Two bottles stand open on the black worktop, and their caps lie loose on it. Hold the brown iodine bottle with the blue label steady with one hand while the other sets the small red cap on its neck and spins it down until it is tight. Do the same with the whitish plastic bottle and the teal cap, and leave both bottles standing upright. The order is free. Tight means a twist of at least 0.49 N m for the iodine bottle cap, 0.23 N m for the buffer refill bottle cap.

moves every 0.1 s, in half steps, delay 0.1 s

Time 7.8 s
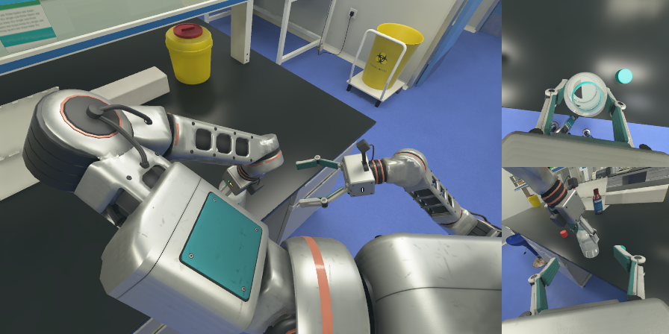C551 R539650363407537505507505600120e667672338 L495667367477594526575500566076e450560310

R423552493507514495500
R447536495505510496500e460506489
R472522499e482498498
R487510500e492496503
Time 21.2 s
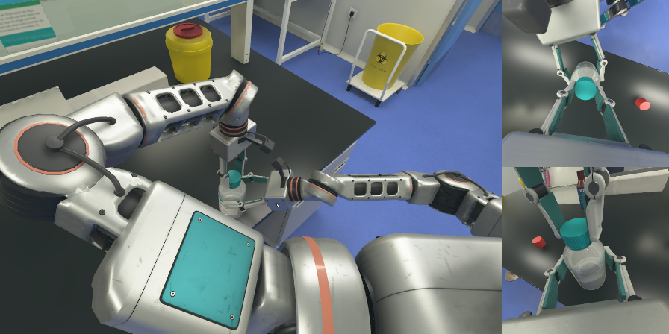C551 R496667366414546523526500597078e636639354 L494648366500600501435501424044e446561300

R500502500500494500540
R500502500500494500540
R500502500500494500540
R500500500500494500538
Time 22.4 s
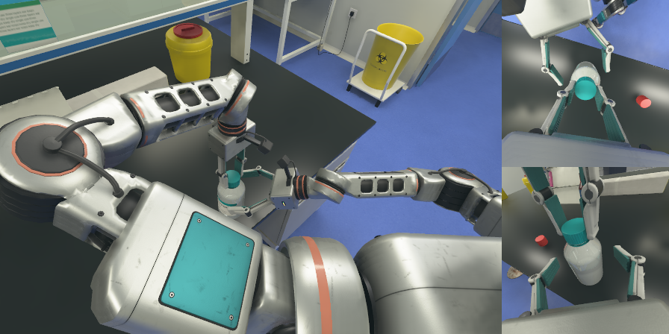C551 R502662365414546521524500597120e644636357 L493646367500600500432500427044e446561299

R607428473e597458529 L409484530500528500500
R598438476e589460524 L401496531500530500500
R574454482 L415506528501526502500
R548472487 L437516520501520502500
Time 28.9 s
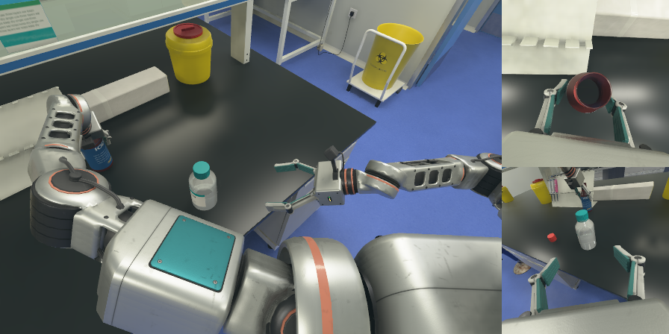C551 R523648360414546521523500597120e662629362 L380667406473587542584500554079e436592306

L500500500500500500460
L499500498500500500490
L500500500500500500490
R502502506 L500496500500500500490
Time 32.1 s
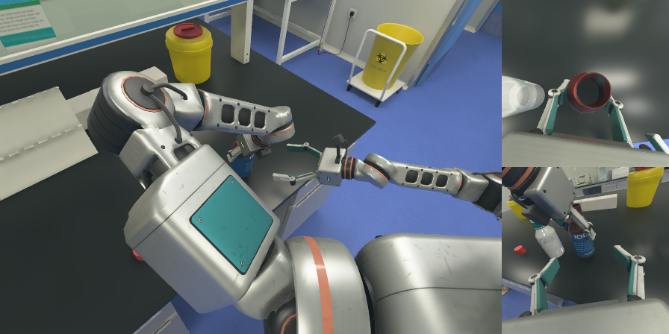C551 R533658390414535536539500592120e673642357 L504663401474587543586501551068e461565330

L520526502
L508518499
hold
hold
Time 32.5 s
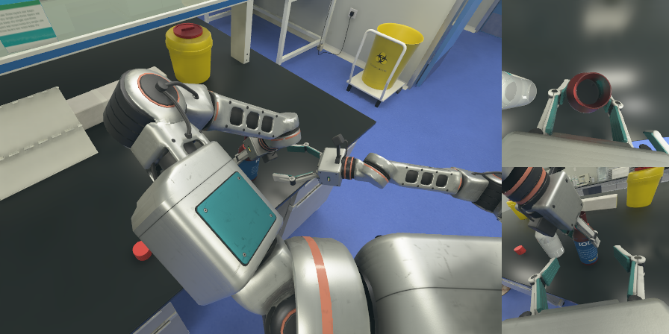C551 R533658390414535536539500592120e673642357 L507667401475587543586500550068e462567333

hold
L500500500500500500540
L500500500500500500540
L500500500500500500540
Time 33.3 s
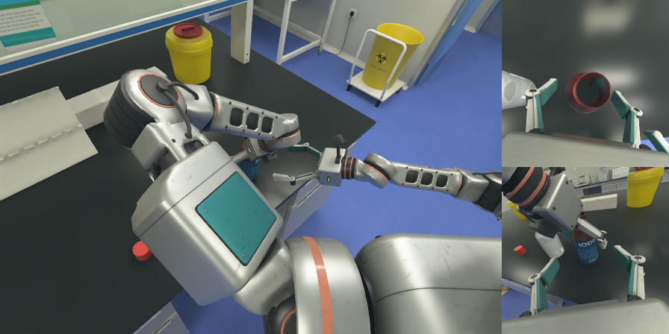C551 R533658390414535536539500592120e673642357 L507667401475587543586500550120e462567333

L502488495
L506472487
L515444476
L521420463
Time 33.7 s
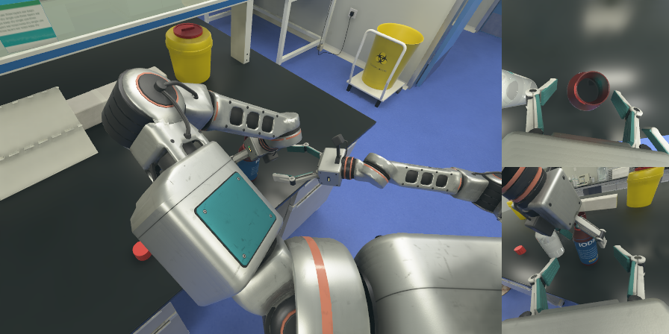C551 R533658390414535536539500592120e673642357 L507663400475587543586500550120e462565332

L521402450502494495500
L514398438502486489460
L499410426505472477460
L481428417505458466460
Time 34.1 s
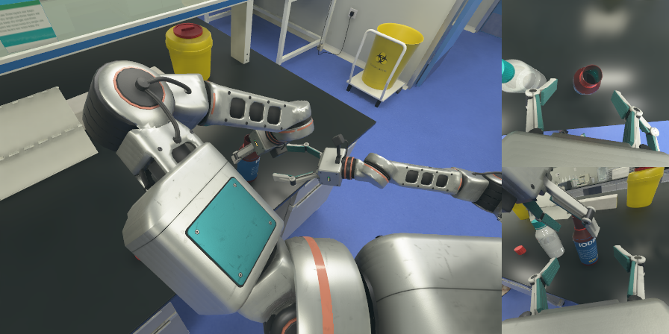C551 R533658390414535536539500592120e673642357 L510648391477587543583495555116e459558322

L461452408507440453460e397558388
L442470402507426442480
L427484401506414439500
L418492402505408441500
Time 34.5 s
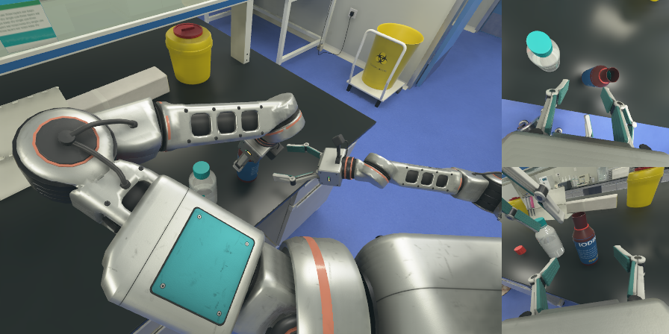C551 R533658390414535536539500592120e673642357 L502641376487590541553472580075e441571302

L414500407500404447500
L410506413497402455500
L404512420494402460500
L400520423492404467500e493694450
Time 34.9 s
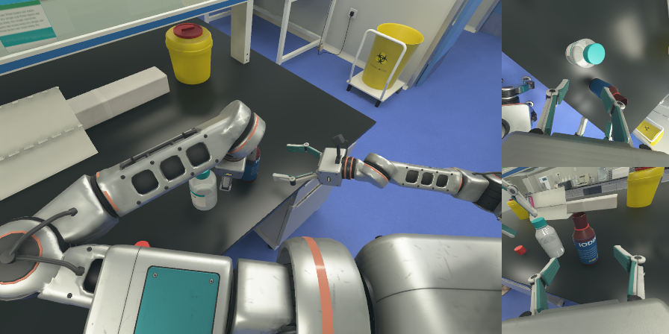C551 R533658390414535536539500592120e673642357 L488641362493593537498463593075e430602285

L397528426490406472500e507658449
L394538427486408478500e510604433
L388546429484412480500e512564415
L384552431481416483500e511536405
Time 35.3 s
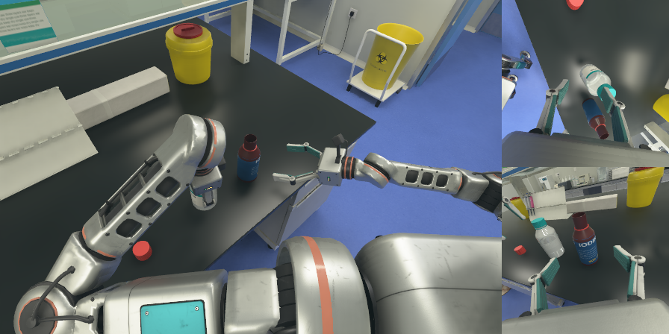C551 R533658390414535536539500592120e673642357 L472645350492596528448472581075e432626274

R500500500 L383558433482420485500e512516402
L383562433480424486500e513500404
L385568433478428485500e513494406
L387570432478434485500e515488418
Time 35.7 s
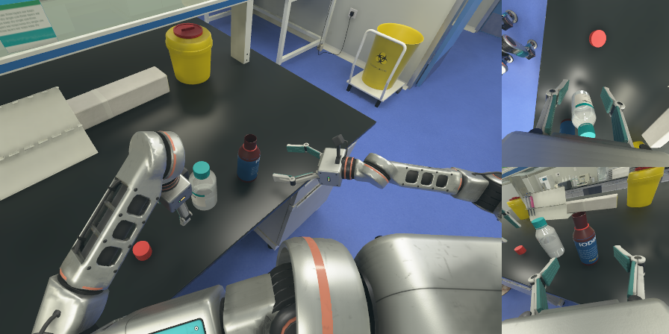C551 R533658390414535536539500592120e673642357 L454655340493599515417486554075e434629259

L396568433478440485500
L406562440481446488500
L429548455484458491500
L451534469488470496500
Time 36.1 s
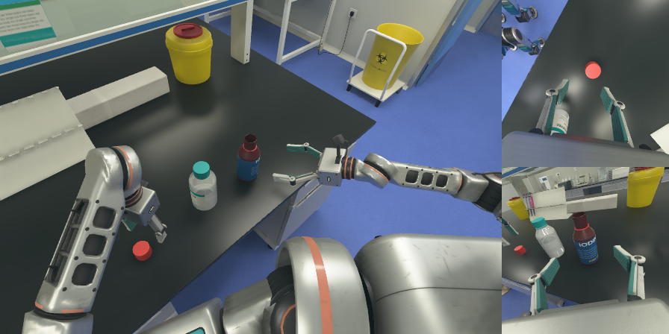C551 R533658390414535536539500592120e673642357 L438665330499600503404499527075e436629249

L472518482
hold
L495504498
hold
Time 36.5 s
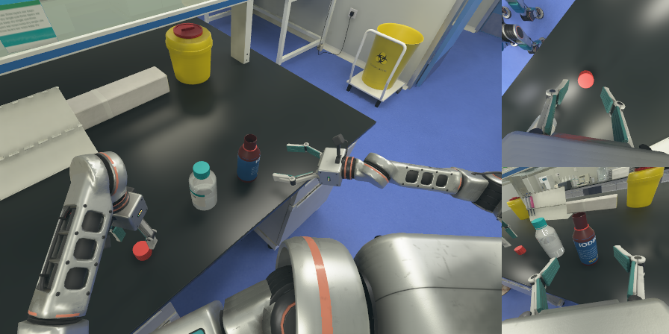C551 R533658390414535536539500592120e673642357 L435667328500600500402500521075e437628248

hold
hold
R489502504 L500510500
R474506511 L500524500
R447512523 L499546498
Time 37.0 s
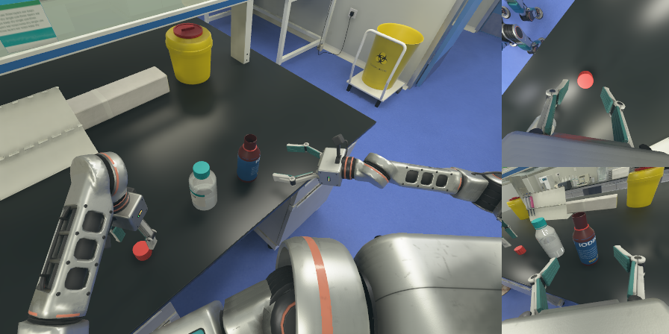C551 R533658390414535536539500592120e673642357 L435668328500600500402500521075e437629248

R425518533 L499564498
R408522539e404492500 L499572498
R402526541e397488496 L500570500e512526487
R408528539 L500556500e509512488
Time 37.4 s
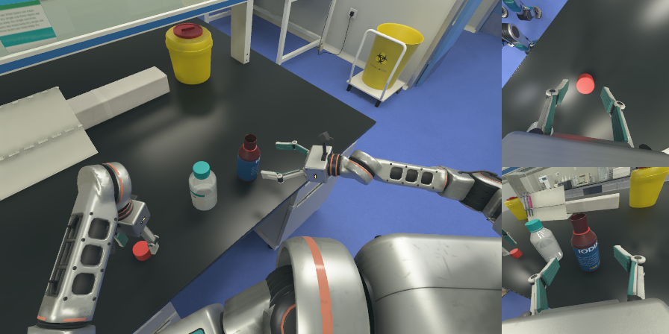C551 R521661395414535536539500592120e658641358 L435678328500600500402500521075e439634246

R419528535 L500540500e505504490
R439522526 Le502498493
R460516519 L500510500
R478508510
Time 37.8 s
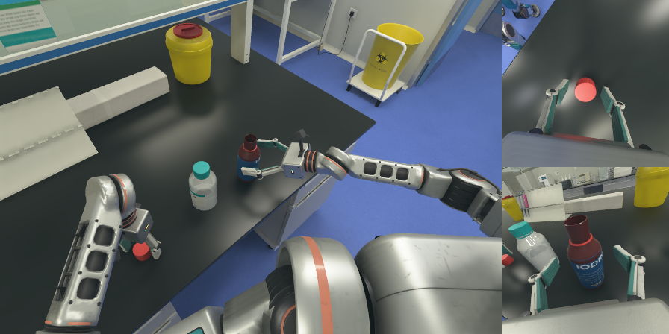C551 R508665400414535536539500592120e646640356 L435684328500600500402500521075e439634245

hold
hold
R500500500500500500460 L500500500500500500460
R500500500500500500460 L500500500500500500460
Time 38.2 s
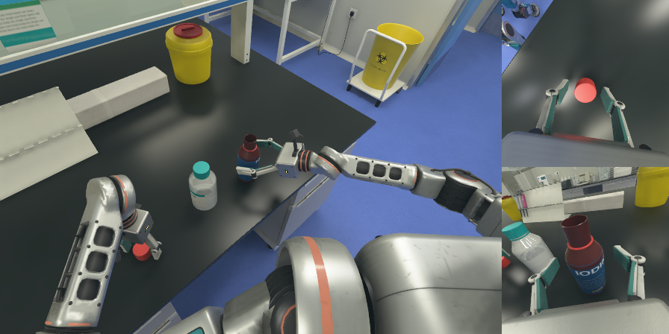C551 R506666401414535536539500592120e644640356 L435684328500600500402500521075e439634245

R500500500500500500460 L500500500500500500460
R500500500500500500460 L500500500500500500460
R500500500500500500460 L500500500500500500460
R500500500500500500460 L500500500500500500490
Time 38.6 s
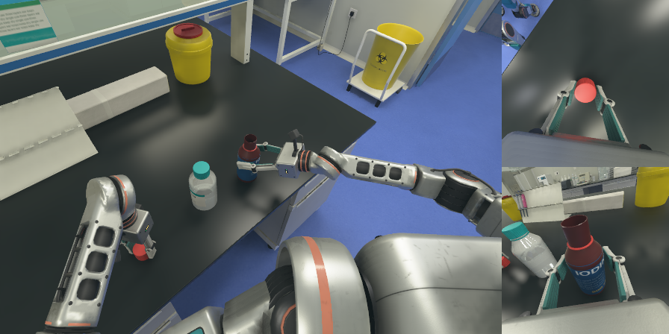C551 R506666401414535536539500592069e644640356 L435684328500600500402500521042e439634245

R500500500500500500490 L500498500500500500490
R500500500500500500490 L500490500500500500490
R500500500500500500490 L503476501
L510452511500502500500
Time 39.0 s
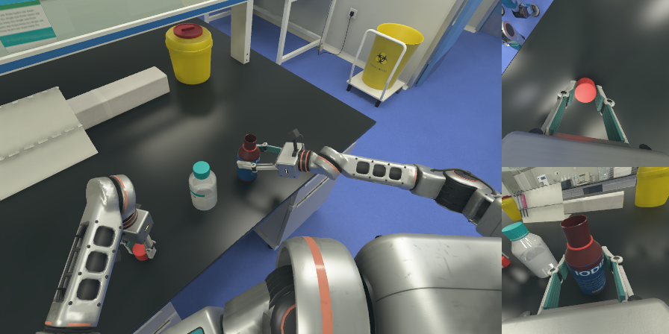C551 R506666401414535536539500592069e644640356 L435684328500600500402500521042e439633245

L523430522500504500500
L537408538500506500500
L550398552499508498500
L563392563499512498500
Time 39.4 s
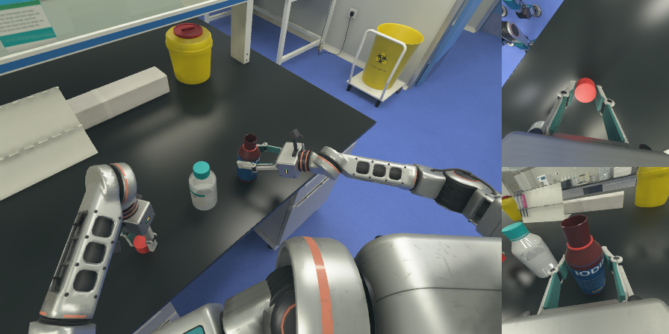C551 R506666401414535536539500592069e644640356 L439672332499600500403499523042e435628251

L570390571499512498500
L573390574500514500500
L574390576500512500500
L575396575500514500500
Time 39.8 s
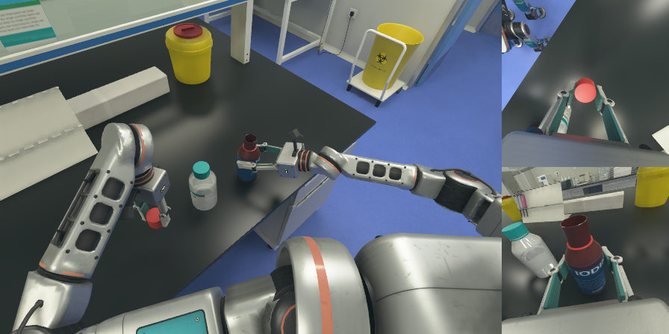C551 R506666401414535536539500592069e644640356 L449655343500600500404500529042e431617268

L579404578499514498500
L582420581499514498500
L586434586501516497500
L590452591502516499500
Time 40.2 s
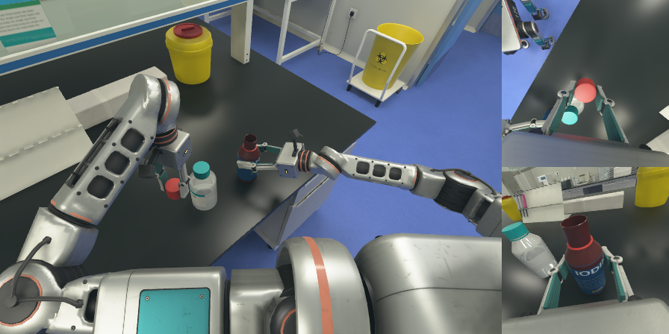C551 R506666401414535536539500592069e644640356 L462640356500600499407500537042e430602286

L595468596502518499500
L599486601502518499500e536438614
L604498603501520497500e546440613
L605508605501520497500
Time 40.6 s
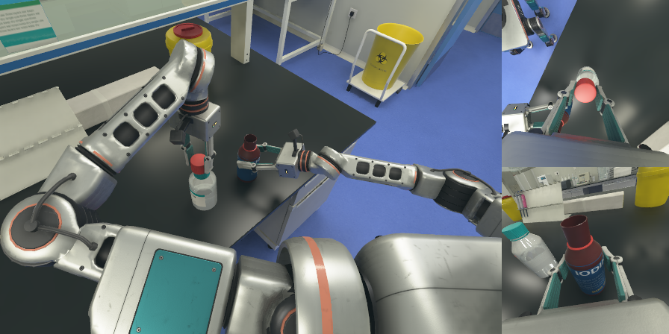C551 R506666401414535536539500592069e644640356 L477634371499600499411499545042e436590305

L603510604503520497500
L599510601504518499500
L594508596504518499500e569456592
L586506586504516499500e569464586
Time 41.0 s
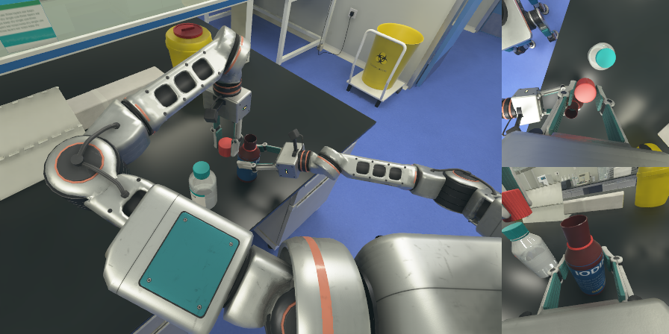C551 R506666401414535536539500592069e644640356 L493635387499600499416500555042e447582323

L574504578502514499500
L557504558502510499500
L537504540501508497500
L521504522
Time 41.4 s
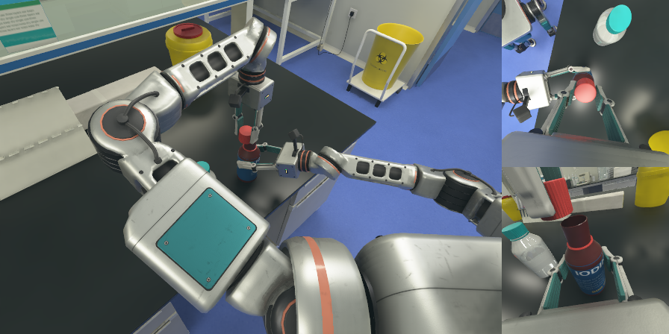C551 R506666401414535536539500592069e644640355 L505636399499600499421500561042e456578333

hold
L501500504502500499500
hold
hold
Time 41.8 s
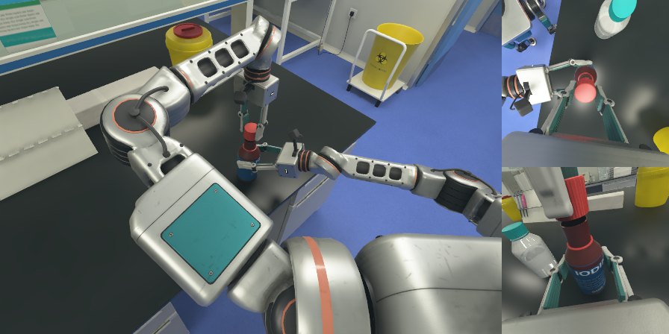C551 R506666401414535536539500592069e644640356 L507636401500600500422500562042e457578334

L500500500
hold
L499502498
L499506498
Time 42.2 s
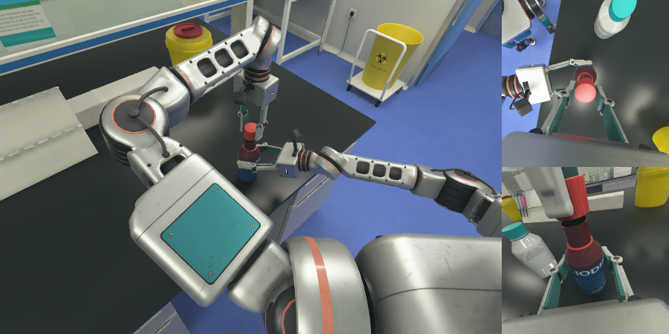C551 R506666401414535536539500592069e644640356 L507636401500600500421500562042e457578334

L499514498
L499522498e499500498
L499530498e499498498
L499536498e498504501
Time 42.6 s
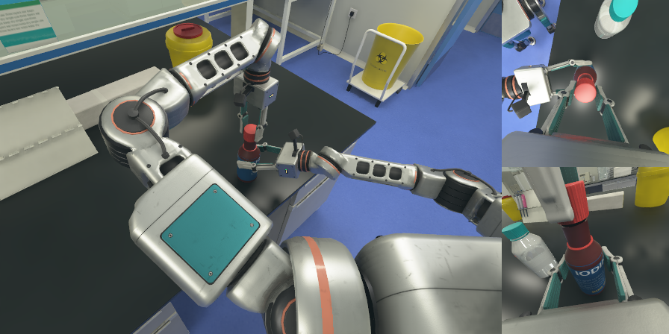C551 R506666401414535536539500592069e644640356 L507638401500600500421500562042e456579334

L500536500e498506501
L500534500e501504502
L500528500e499498498
L500522500500518500500
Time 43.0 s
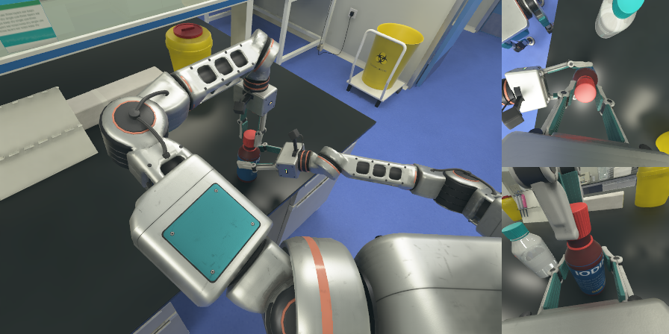C551 R506666401414535536539500592069e644640356 L507644401500600500421500562042e456579333

L500512500500548500500
L500506500500584500500
L500506500500614500500e502494499
L500506500500634500500
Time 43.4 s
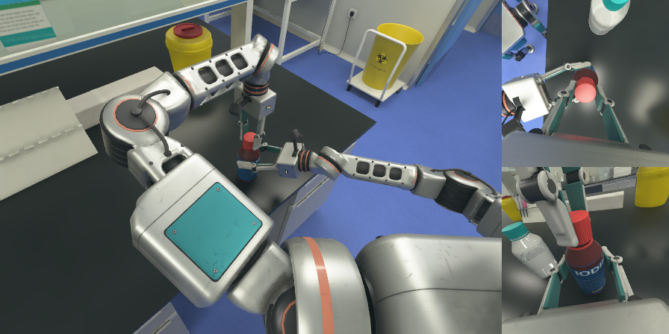C551 R506666401414535536539500592069e644640356 L507645401500600500441500581042e456577333

L500506500500644500500
L500506500500646500500e502494499
L500506500500648500500
L499506498500648500500
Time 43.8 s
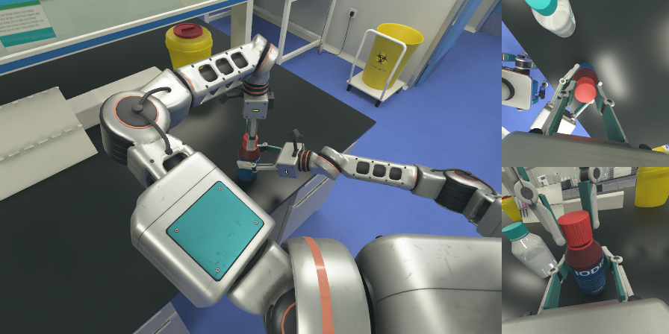C551 R506666401414535536539500592069e644640355 L507646401500600500514500599042e457576333

L499506498500648500500e501494497
L499506498500648500500
L500506500500648500500e502496499
L500506500500648500500
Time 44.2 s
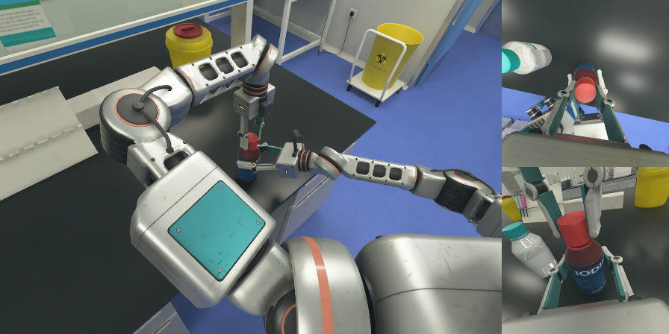C551 R506666401414535537539500592069e644640356 L507646401500600500582500558042e457574332

L499506498500648500500e503496501
L499506498500648500500
L499506498500648500500e499498498
L499506498500648500500
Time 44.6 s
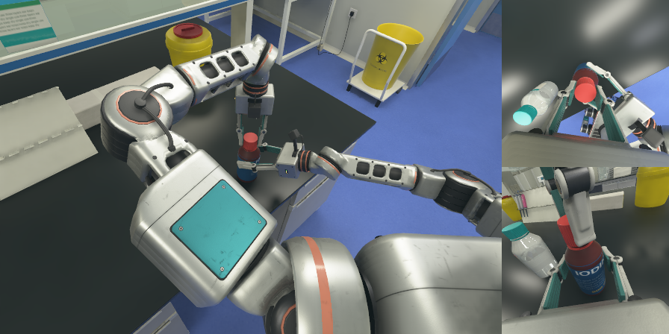C551 R506666401414535536539500592069e644640356 L507646401500600500598500480042e458573332

L499506498500648500500e500500500
L500506500500648500500
L497506499500648500500
L497506499500648500500e501494497
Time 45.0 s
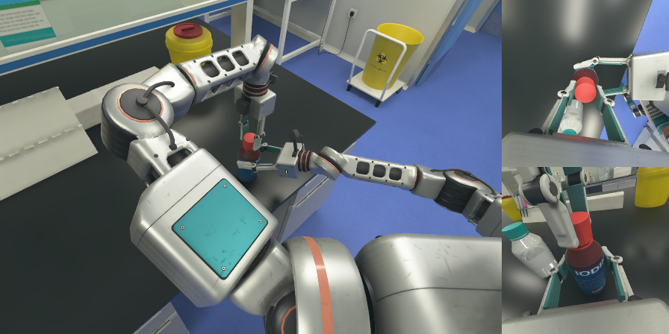C551 R506666401414535536539500592069e644640356 L507646401500600500553500415042e459572332

L497506499500648500500
L500506500500650500500e500500500
L500506500500650500500
L500506500500642500500
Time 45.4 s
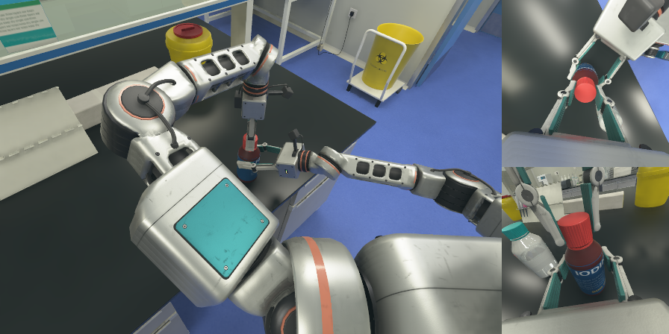C551 R506666401414535536539500592069e644640356 L507646401500600500475500403042e459571332

L497506499502628499500e499498498
L499506498502602499500
L499506498500566500500
L499504498498536501500
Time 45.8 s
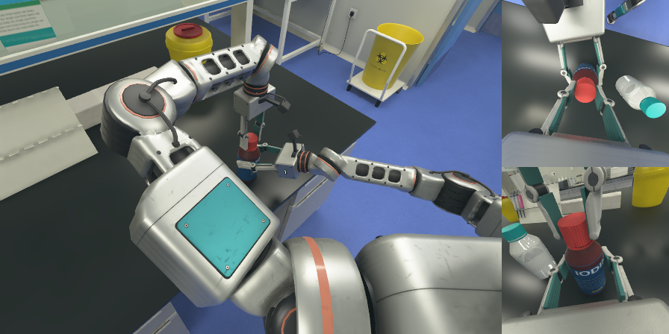C551 R506666402415535539542500591069e643642355 L507646401501600501423501437042e459570332

hold
hold
hold
R501500497498492501540 L501506496498510501533
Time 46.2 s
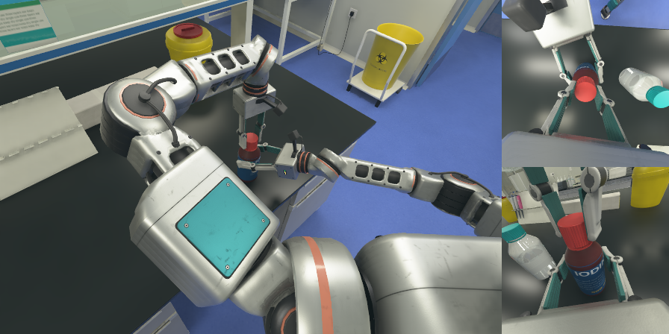C551 R506666402415535540542500591069e643642355 L507646401500600501418501442042e459570332

R501500497498492501540
R501500497498492501540
R501502497500492500540 L499504498
R499502498500494500522
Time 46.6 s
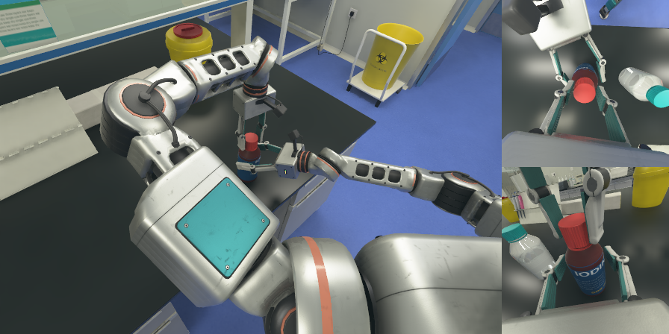C551 R506666401414535538540500591109e644641355 L507647401500600500417500445074e459570332

R499500498
hold
hold
R502500499 L500498500
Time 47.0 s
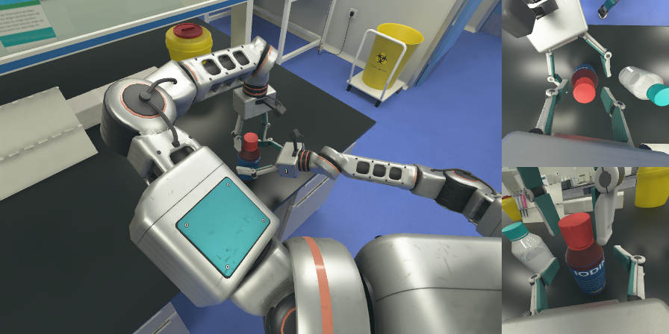C551 R506666401414535536539500592120e644640356 L507647401500600500416500446075e459570332

R511494494 L500488500500498500500
R524484489 L499476498502494499540
R550466478 L501458496504482501540e495488487
R574452469 L500446494506466500540
